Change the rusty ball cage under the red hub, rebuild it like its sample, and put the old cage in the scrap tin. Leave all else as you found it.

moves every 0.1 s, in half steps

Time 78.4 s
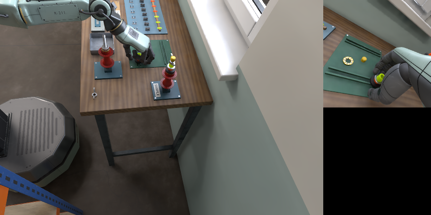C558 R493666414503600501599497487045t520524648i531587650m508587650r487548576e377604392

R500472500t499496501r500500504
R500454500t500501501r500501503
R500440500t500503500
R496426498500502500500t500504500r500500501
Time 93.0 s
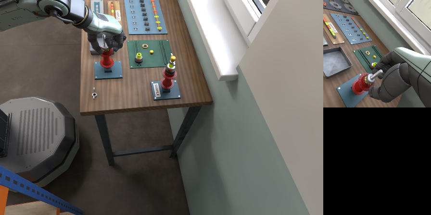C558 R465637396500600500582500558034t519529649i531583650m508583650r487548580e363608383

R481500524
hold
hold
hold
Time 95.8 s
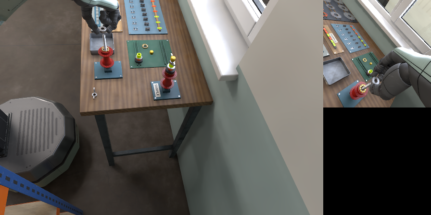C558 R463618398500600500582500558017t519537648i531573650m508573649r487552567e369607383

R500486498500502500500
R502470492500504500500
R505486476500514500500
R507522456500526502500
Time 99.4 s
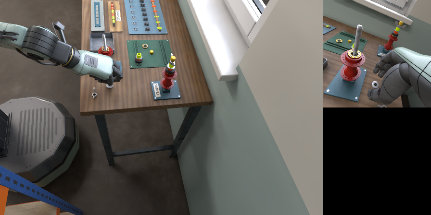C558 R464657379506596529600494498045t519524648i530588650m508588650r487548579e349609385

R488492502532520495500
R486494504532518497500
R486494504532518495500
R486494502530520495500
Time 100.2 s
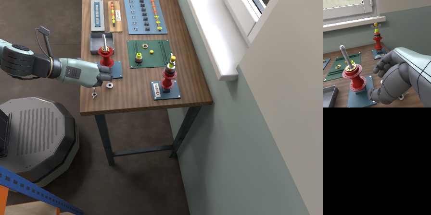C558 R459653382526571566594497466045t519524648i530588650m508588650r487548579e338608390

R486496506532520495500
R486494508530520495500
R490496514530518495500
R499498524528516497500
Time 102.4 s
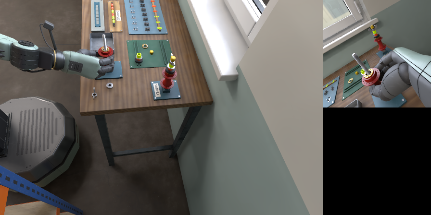C558 R463651396541550577587505451020t520535648i531574650m508574650r487548578e331607390

R500496500t502519495i499492498m499491497
R500482500m500490496r500500496
R500464500r500500497
R500446500r500500497
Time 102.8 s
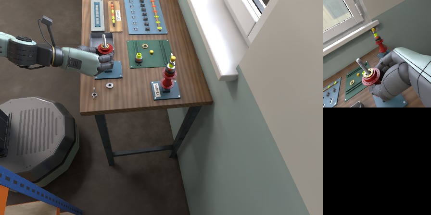C558 R463645396541550576587505450019t520536648i531574649m508574650r487548573e331607391

R500434500r500501497
R500430500
R500430500r500501497
R500430500
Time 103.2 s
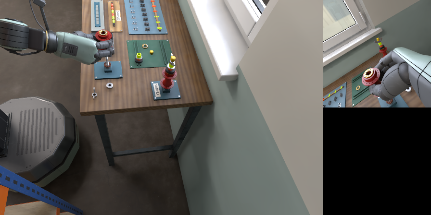C558 R463630396541550576587505450019t520536648i531574649m509574650r487550570e329607391

R500430500r500501498
R500430500
R500432500r500502499
R500442500
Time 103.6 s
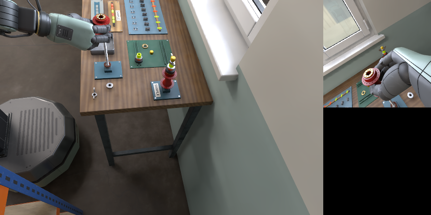C558 R462615396541550576587505450019t520536648i531574649m509574650r487551568e331607391

R502456500
R502476500
hold
hold
hold
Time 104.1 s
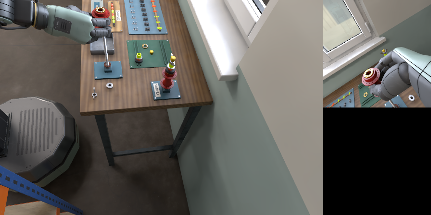C558 R463611396541550577587505450019t520536648i531574649m509574650r487552568e333608390

R502480496
R508468488
R521496466
R537538443
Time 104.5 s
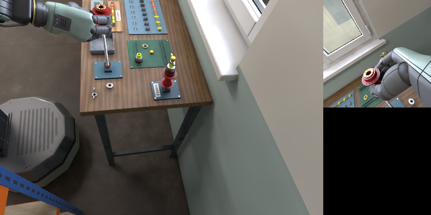C558 R465608393541550576587505450019t520536648i531574649m509574650r487552568e337608389

R543562433
R543568433
R541570437
R539570439
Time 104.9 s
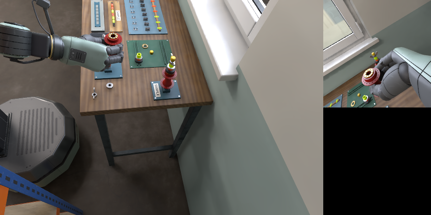C558 R474623379540549577587506451019t520536648i531574649m509574650r487552568e348609385

R533576443
R529584453
R519594468
R510598484
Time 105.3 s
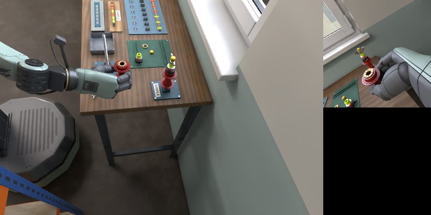C558 R481641368540549577587505451019t520536648i531574649m509574650r487552568e356608380

R502592494
R500580500
R498556502
R498532502
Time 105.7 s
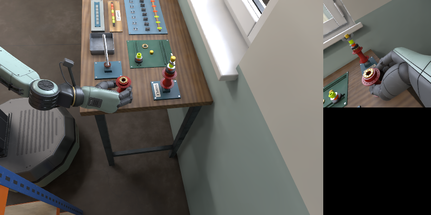C558 R481658368540549577587505451019t520536648i531574649m509574650r487552568e360608378

R500512500
hold
R498500500
hold
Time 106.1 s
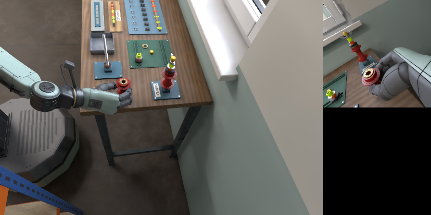C558 R481660368541550577587505451019t520536648i531574649m509574650r487552568e360608378

Rt501514496i499494498m499493497
Rt500505499i500498499m500498499
Rt500499500i500501500m500501500
hold
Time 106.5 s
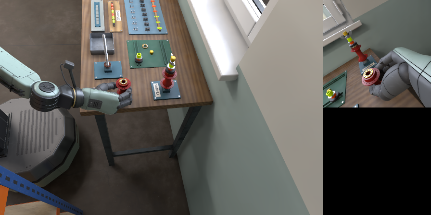C558 R481660368541550577587505450022t520534649i531575650m509575650r487552568e360608378

Rt500499500i500501500m500501500
Ri500501500m500501500
Rt500498500i500503500m500503500
Rt500493500i500507500m500508500r500499503
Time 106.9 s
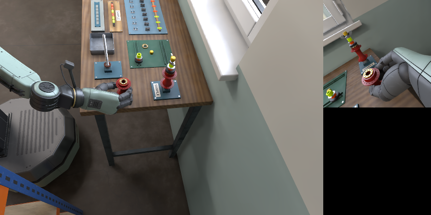C558 R481660368541550577587505450026t520532649i531577650m509578650r487552568e360608378

Rt500491500i500509500m500510500r500499506
Rt500495500i500507500m500507500r500499506
Rr500499506
Rr500498505
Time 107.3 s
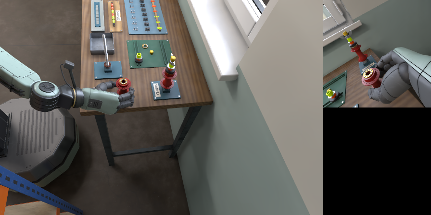C558 R481660368541550577587505451041t520526649i531585650m509586650r487550576e360608378

R500500496r500498504
R490500482r500499503
R481498466
R477494460
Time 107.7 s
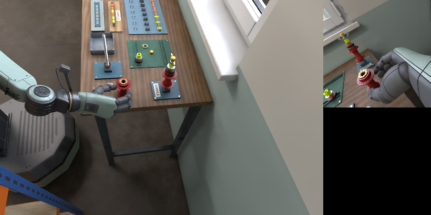C558 R479660363541550577587505450041t520526649i531586650m509586650r487548580e359608378

R479492464
R488494480
hold
hold
hold
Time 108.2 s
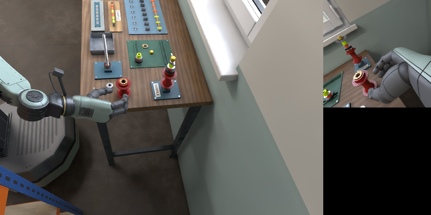C558 R476659359541550577587505450041t520526649i531586650m509586650r487549580e359608377

Ri500501500
Rt500496501i499506502m499495497
Rt499484502i496519503m498480484
Rt500471501i493529501m498469464
Rt500468498i492530497m500474454
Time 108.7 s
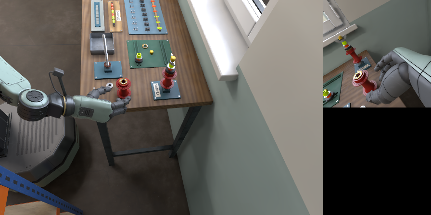C558 R476659359541550577587505451056t519510651i527606653m507564631r487549580e359608377

Rt501477497i493519496m501488464
Rm501498478
Rt500496499m501500490
Rm500500495
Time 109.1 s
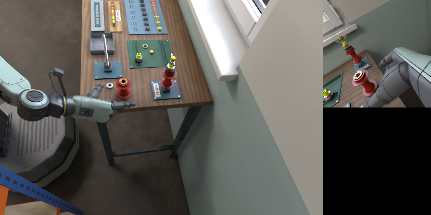C558 R476659359541550577587505450082t520487648i520623649m508553592r487549580e359608377

R500496500t500501500i500498500m500500498
R500480500t500505501i499495501
R500460502t500508501i500493500
R498442508496496500500t500510501i500494499
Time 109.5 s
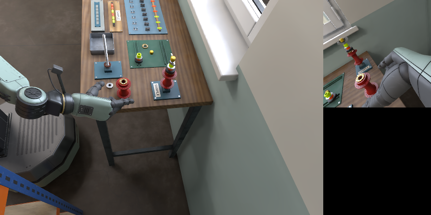C558 R477654359541550576587505450073t520492648i520616651m508553590r487549580e358608378

R494432516492492500500t500510500i500494499
R493444524486488500500t500510500i500493500
R493464532482484502500t500510500i500491500
R493484538482480502500t500509499i500489495
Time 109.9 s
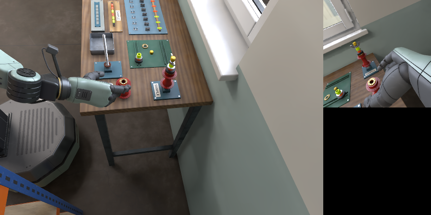C558 R475643364534558574590501457055t520505649i520606650m508553590r487549580e355608380

R491496538482480500500t500510493i500490490
R491500536480482500500t501511486i501491485
R491500538480482502500t501509484i502492486
R491500538480480502500t501506488i502491491
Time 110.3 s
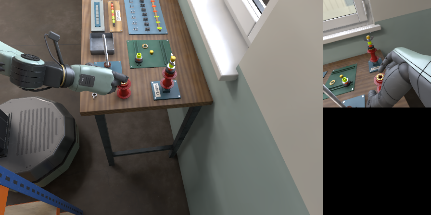C558 R472643372523569568596497471033t521520636i521591634m508553590r487549580e354609381

R491502538480480500500t501506493i501496496
R491502538482482500500t501505497i500497499
R491502538482482502500
R491502538480482502500
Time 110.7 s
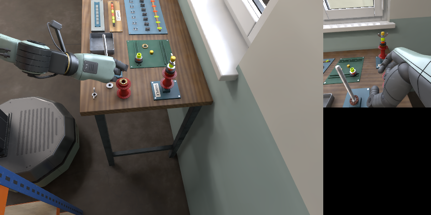C558 R469644380513579560599495485025t522526629i522586631m508553590r487549580e354609383

R491500538480482502500i500499500
R489502538482482502500t500502500
R491502538482482500500t500502499i500497499m500500499r500500499
R491502538480482500500t500501500i500500499m501500500r500499500
